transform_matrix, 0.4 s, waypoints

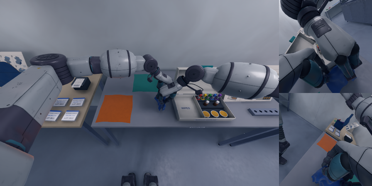R 494 -167 152, 0 -1 -100, -1 100 -1, 0, tips 22 51 151, 31 69 154, 6 68 153. L 584 -170 153, 0 0 -100, -1 100 0, 0, tips 22 -48 153, 32 -65 155, 6 -60 153. Base. Head 0 50. Camera 134 0 671, 64 0 -77, 0 -100 0
right matrix: -1.000 -0.008 0.000 0.494 -0.008 1.000 -0.006 -0.167 0.000 -0.006 -1.000 0.152; gripper: 0.000; thumb: 0.022 0.051 0.151; index: 0.031 0.069 0.154; middle: 0.006 0.068 0.153
left matrix: -1.000 -0.008 0.002 0.584 -0.008 1.000 -0.002 -0.170 -0.002 -0.002 -1.000 0.153; gripper: 0.000; thumb: 0.022 -0.048 0.153; index: 0.032 -0.065 0.155; middle: 0.006 -0.060 0.153
base: 0.000 0.000 0.000
head: 0.000 0.873

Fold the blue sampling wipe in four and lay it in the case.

right matrix: -1.000 -0.016 -0.001 0.482 -0.016 1.000 -0.006 -0.201 0.001 -0.006 -1.000 0.132; thumb: 0.025 0.074 0.141; index: 0.029 0.052 0.147; middle: 0.007 0.060 0.150
left matrix: -1.000 -0.008 0.001 0.571 -0.008 1.000 -0.002 -0.204 -0.001 -0.002 -1.000 0.133; thumb: 0.024 -0.077 0.141; index: 0.029 -0.045 0.146; middle: 0.007 -0.054 0.149
head: -0.002 0.873
